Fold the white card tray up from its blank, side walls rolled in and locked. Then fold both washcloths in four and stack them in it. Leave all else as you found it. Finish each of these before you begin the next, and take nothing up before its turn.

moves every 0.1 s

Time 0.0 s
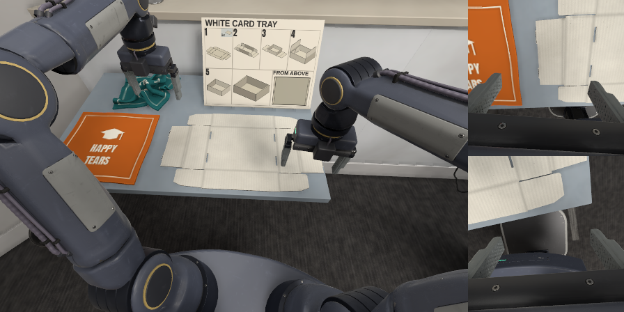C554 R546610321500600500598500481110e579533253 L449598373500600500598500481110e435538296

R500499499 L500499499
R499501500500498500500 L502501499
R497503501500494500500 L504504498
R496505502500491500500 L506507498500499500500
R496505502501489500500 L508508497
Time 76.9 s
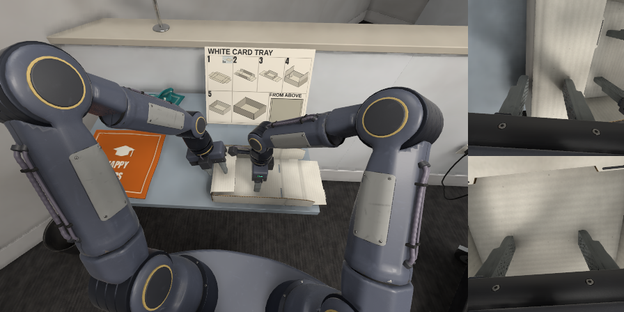C554 R522672348500600500506500600080e565561309 L488657346527596498596473494043e440542306

hold
hold
L499505499500500502500
L498506499500500503497
L498506499500500504500
L498506499500500504500e504502504
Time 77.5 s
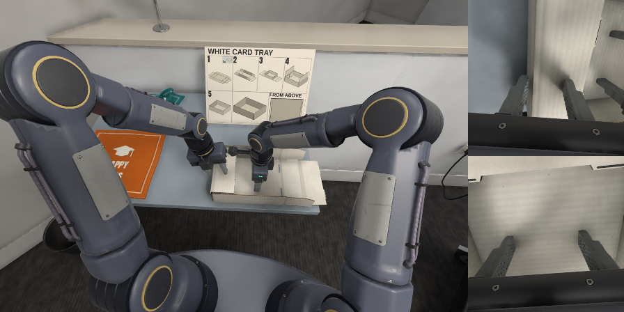C554 R522672348500600500506500600080e565561309 L488658346525597499597475494043e442542307

L499506499500500504495
L498505499
hold
L498504499500500502500
hold
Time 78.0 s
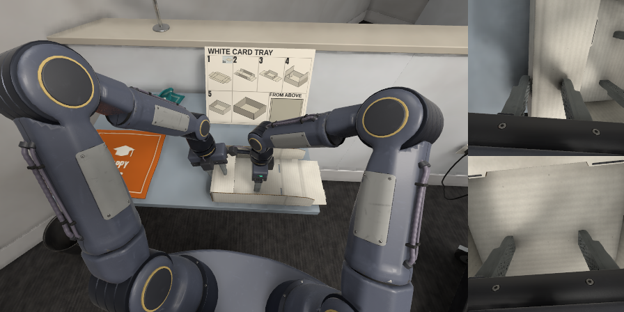C554 R522672348500600500506500600080e565561309 L488658346522598499597478494039e442542307

hold
hold
hold
R501490499 L498502499500500500500
R501475498 L499501499
R500467496 L499500499500500500500
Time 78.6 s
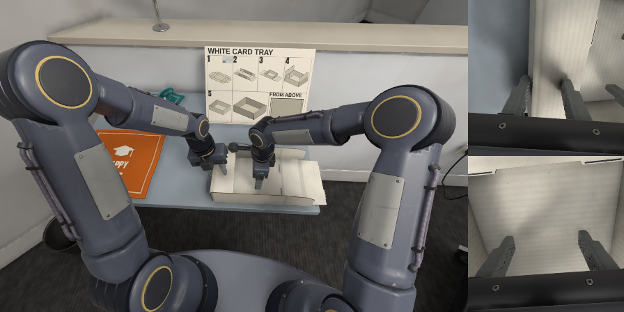C554 R522666348500600500506500600080e566558307 L488658346523597499597477494039e442542306

R499469495 L499500499500500501503
R500474494
R500477492
R499481486 L500501499500500500500
R499486480
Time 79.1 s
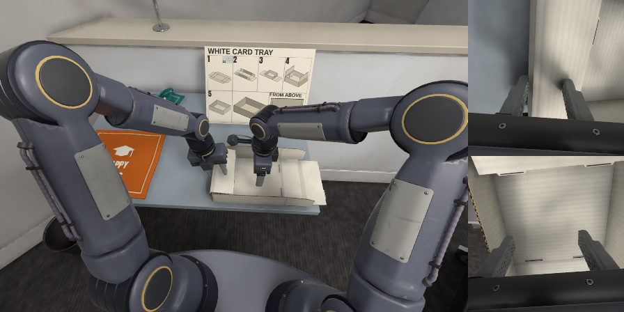C554 R522653343500600500506499600080e568551299 L488658346523597499597477494042e442542307

R499493475
R499499474
R499503478
R500505483
R500510491
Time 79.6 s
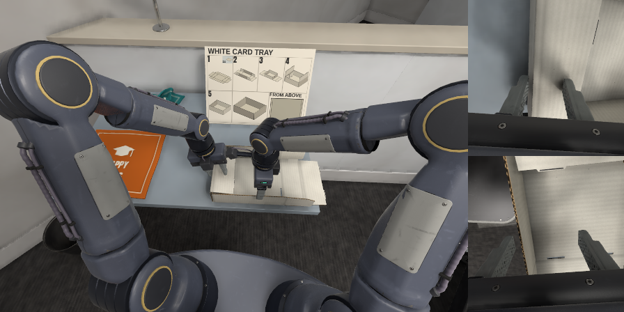C554 R521654332500600501506499600080e569546293 L488658346523597499597477494042e442542307

R500515497
R500520499
R500522501
R500522502
R500521504
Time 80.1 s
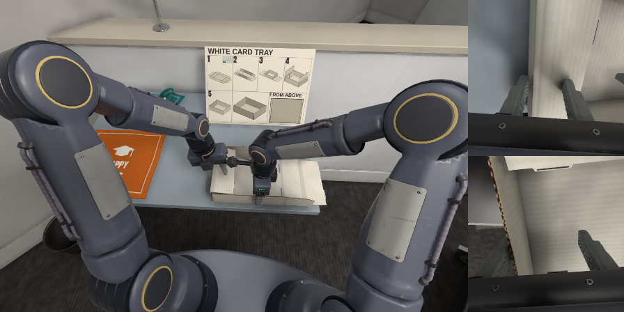C554 R521665333500600500506500600080e566550299 L488658346523597499597477494042e442542307

R500518504
R501515503
R501512502
R500509500
R500506499
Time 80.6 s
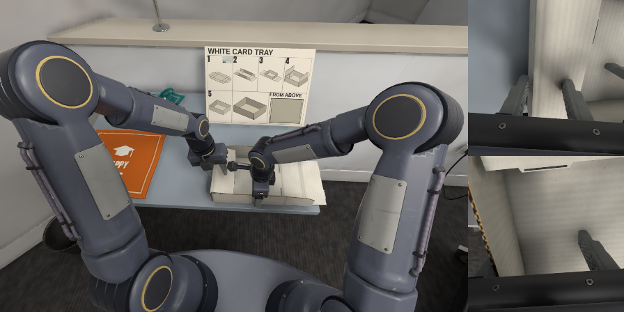C554 R521672334500600500506500600080e564555304 L488658346523597499597477494042e442542307

R500503500
L500499499500500500500
L500497499500500499500
L500496499500500498500
L500496499500500498500
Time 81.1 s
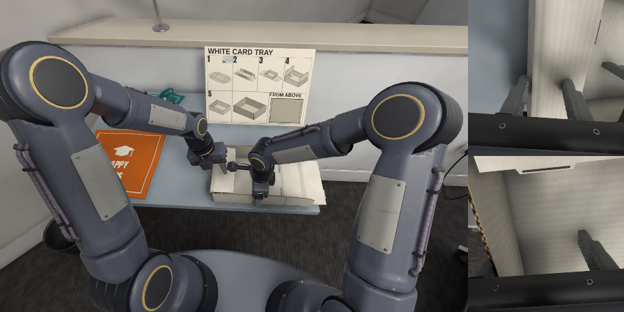C554 R521672334500600501506499600080e563555304 L488657346525597499597475494042e441542306

L500497499
hold
hold
hold
L500503499
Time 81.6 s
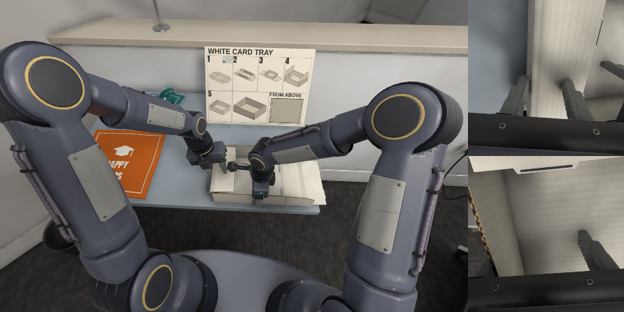C554 R521672334500600501506499600080e563555304 L488657346526597499597474494042e440542306

L500505499500500502497
L499506499
L499506499500500503500
L499506499500500503500
L499505499500500503496
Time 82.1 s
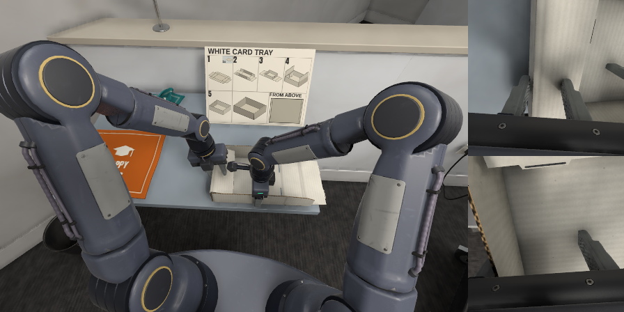C554 R521672334500600501506499600080e563555304 L488659346522598499597478495038e442542307

L499505499500500503500
L499505499
hold
L499503499500500501500
hold
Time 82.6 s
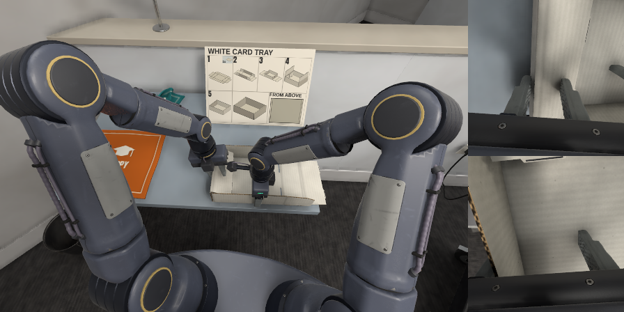C554 R521672334500600501506499600080e563555304 L487660346520598499598480495036e444543308

hold
L500503499500500503497
L500504499500500505494
L499505499500500505500
L498506499500500505489
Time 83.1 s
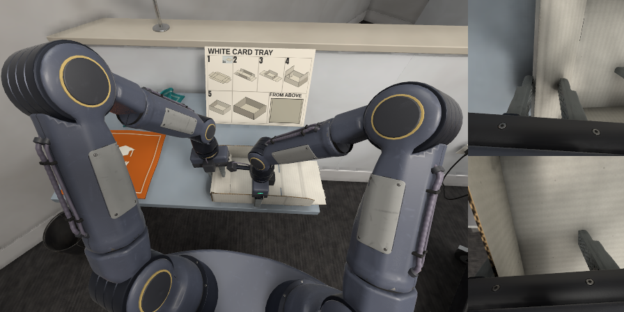C554 R521672335500600501506499600080e563555304 L487661346514599499599486495028e447543309

L499507499500500506500
L500507499500500507492
L500506499500501506494
L501505499501501505495
L500506499501500504500
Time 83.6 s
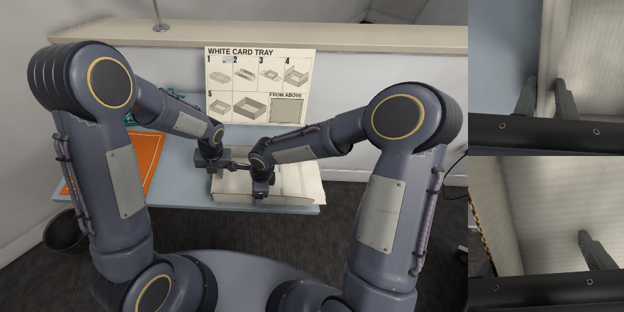C554 R521672335500600501506499600080e563555304 L486664346503600500600497494022e454543309

L499505499
hold
L499503499
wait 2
L499503499499500501500
hold
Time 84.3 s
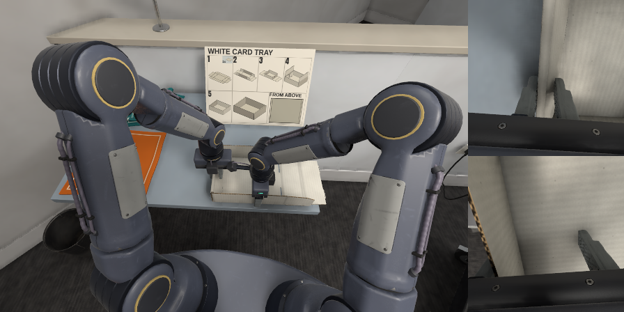C554 R521672335500600501506499600080e563555304 L486664347502600500600498495020e455543310

hold
L498501499500500502490
L498500499
L497499499500500502500
L496499499
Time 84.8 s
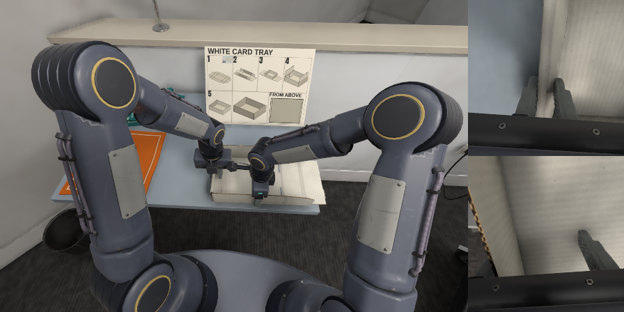C554 R521672334500600501506499600080e563555304 L486664346502600500600498495019e455543309

L496499499
hold
hold
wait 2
L498499499500501500500
L498499499500501497500
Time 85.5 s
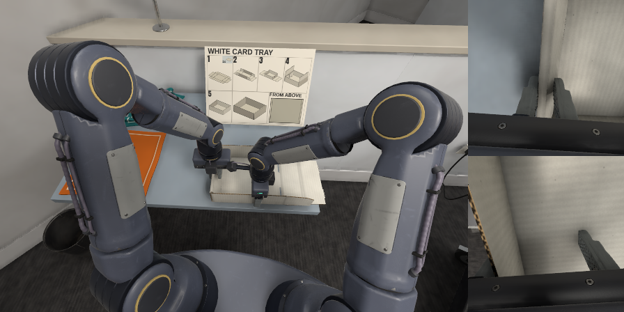C554 R521672334500600501505499600080e563555304 L485664346504600500600496495018e454543309

L497499499499500494500
L496500499499500492492
L495500499500501491492
L494500499500501491492
L493501499499500491493
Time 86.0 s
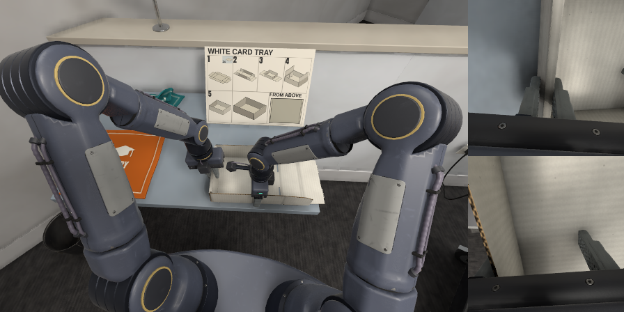C554 R520672335500600502505498600080e563555304 L484664346519598499598481495014e444544310

L494501499499500491500
L495501499499500489500
L494502499499500488500
L495502499499501489492
L495502499499501490491
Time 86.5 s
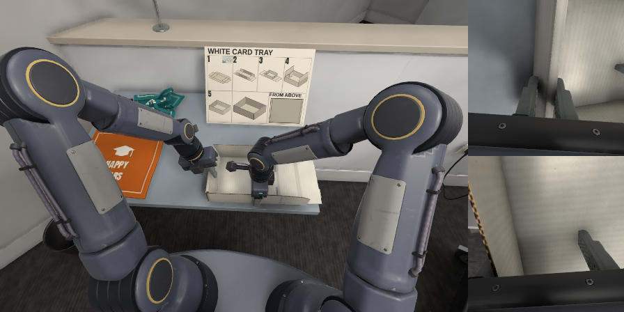C554 R520672335499600502505498600080e563555304 L482664347533594498594467495019e434546310

L496502499500500493491
L496502499500500496490
hold
hold
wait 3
L500501498500500503510
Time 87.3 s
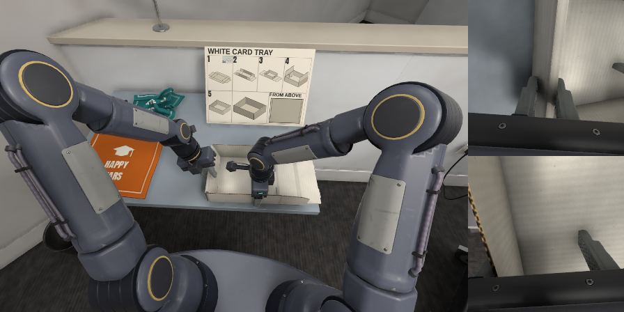C554 R520672335500600502505498600080e563555304 L482663347535594498594465495020e431547310

L502500498500500509500
R503503497 L502500498500500512500
L503501498500500512504
L502501499501500512500
L501501499501500513496
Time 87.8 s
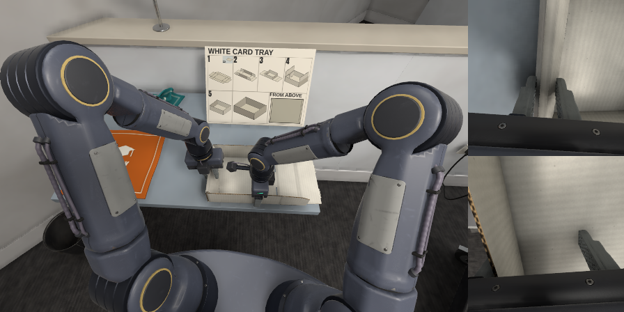C554 R521672334500600502505498600080e563555304 L482664346512599499599488495022e446543309

R502503498 L501503499501500512500
R502503498 L503506499501500509508
L504509499500500505500
L503510500500500502503
L502510500
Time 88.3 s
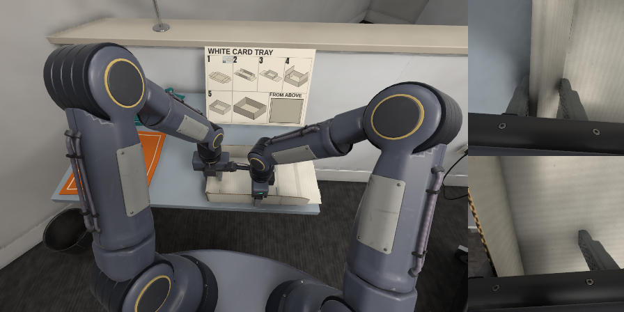C554 R521672335500600502505498600080e563555304 L484668346500600500600500495033e457544311

L501509499
L501506499500500500497
L501503499
L501501499500501500509
hold
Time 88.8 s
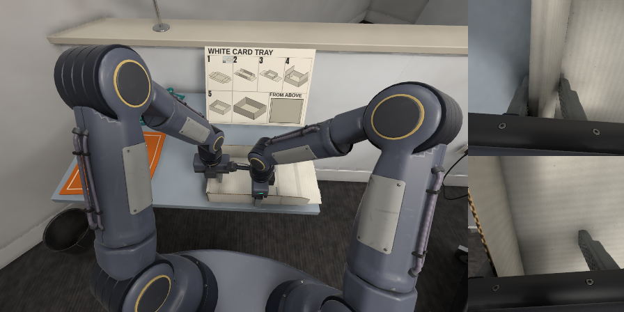C554 R521672335500600502505498600080e563555304 L484670346500600500600500495031e458545313

hold
hold
L500500499
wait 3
L500500499500500500492
L499499499500500500490
L498499499500500501486
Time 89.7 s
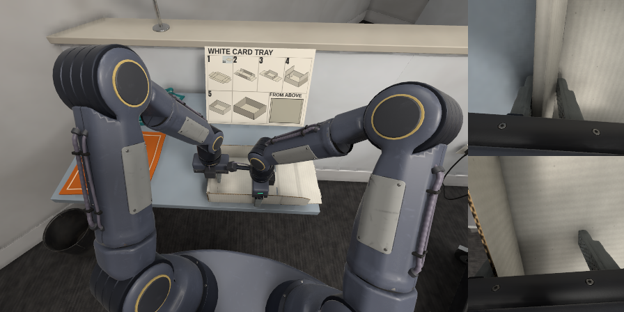C554 R521672335500600502505498600080e563555304 L483670346500600499600500495024e457545313

L499499499501500500490
L498499500501500500490
L498499500500500500490
L498499500500500501491
L498500500500500501492
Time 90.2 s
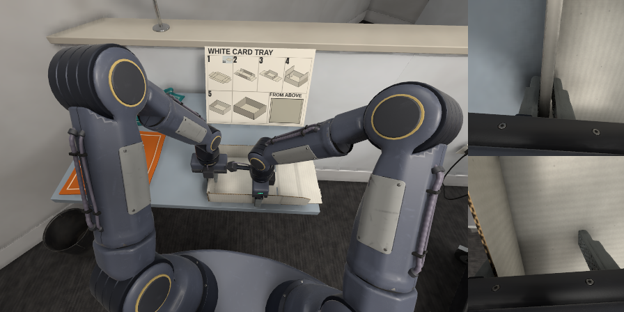C554 R521672335500600502506498600080e563555304 L482670346500600500600500495012e456545313

L498500500500500501493
L498500499500500500495
L499500499500500500495
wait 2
L499500499500500500507
L500500499
L500501499
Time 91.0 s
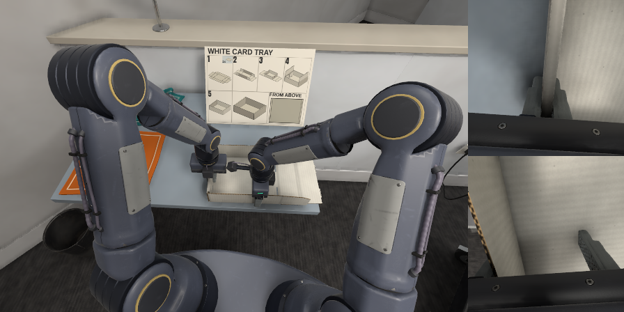C554 R521672335500600502506498600080e563555304 L481670346500600500600500495009e456545313

L500502499
L500503499
L500504499
L500505499
L500506499
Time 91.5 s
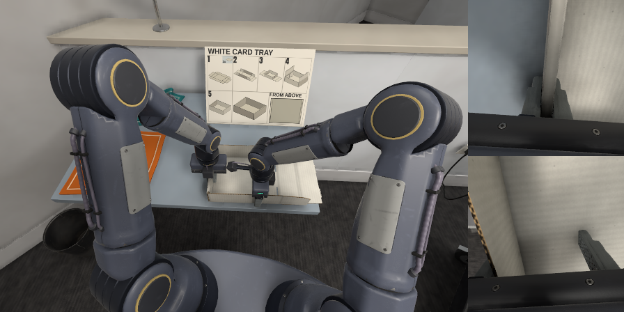C554 R521672335500600502506498600080e563555304 L481671346500600500600500496010e456545313

L500507499500501500500
hold
L500505499
hold
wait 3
L500502499500500500510
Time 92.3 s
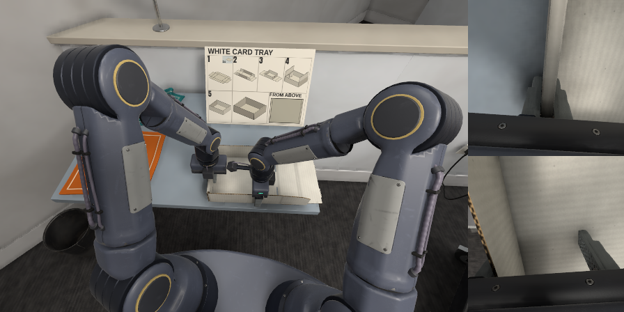C554 R521672335500600502506498600080e563555304 L481671347500600500600500495009e457546314

L501500499500500500513
L501499499
L500498499500500500507
L500495499
L500494499
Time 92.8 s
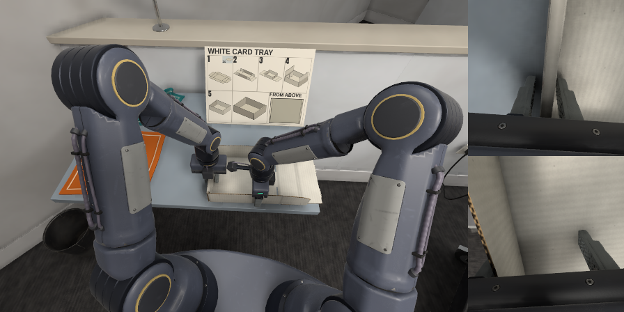C554 R521672335500600502506498600080e563555304 L481671346500600500600500495026e457545313

hold
L500498500
hold
hold
L500484499500500500503
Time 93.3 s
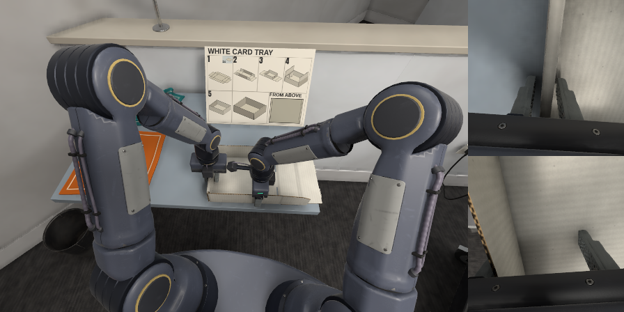C554 R521672335500600502506498600080e563555304 L481670346500600500600500495026e456545313

L501468500500500500504
L501465500
L501471500500500500506
L502479501
L503486502500500500514
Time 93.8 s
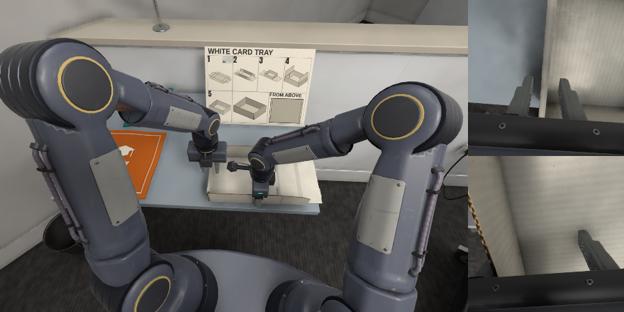C554 R521672335500600502506498600080e563555304 L482654347500600500600500495032e451539303

L507494503
L513498504500500500514
L520500505
R500502497 L524501505
R501498496 L516503503
